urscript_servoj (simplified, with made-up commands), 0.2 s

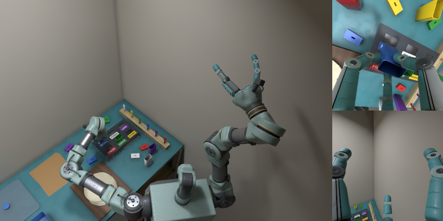R joints 164 -16 33 56 33 -147 165, 230 -145 981, 96 21 18, 27 -86 -44, 142, tips 0 -82 147, 71 41 147, -71 41 147. L joints 84 58 -72 93 -140 112 1, 566 396 166, 27 5 -96, 96 8 27, 27, tips 0 22 147, 18 -11 146, -19 -11 147. Torso joints 380. Base. Camera -376 213 1533, 63 -15 -76, -15 -99 7
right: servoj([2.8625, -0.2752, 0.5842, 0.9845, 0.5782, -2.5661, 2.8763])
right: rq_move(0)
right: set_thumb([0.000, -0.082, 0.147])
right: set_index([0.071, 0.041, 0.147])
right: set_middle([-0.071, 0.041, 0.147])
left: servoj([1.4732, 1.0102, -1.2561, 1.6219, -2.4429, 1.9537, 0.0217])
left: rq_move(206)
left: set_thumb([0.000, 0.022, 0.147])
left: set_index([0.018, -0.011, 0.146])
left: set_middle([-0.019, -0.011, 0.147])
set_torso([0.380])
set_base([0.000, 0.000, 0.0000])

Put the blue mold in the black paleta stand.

left: servoj([1.4297, 1.0055, -1.2238, 1.5736, -2.4585, 1.8828, 0.0818])
left: rq_move(233)
left: set_thumb([0.000, 0.009, 0.142])
left: set_index([0.005, -0.004, 0.140])
left: set_middle([-0.004, 0.000, 0.139])
set_base([0.000, 0.000, -0.0003])
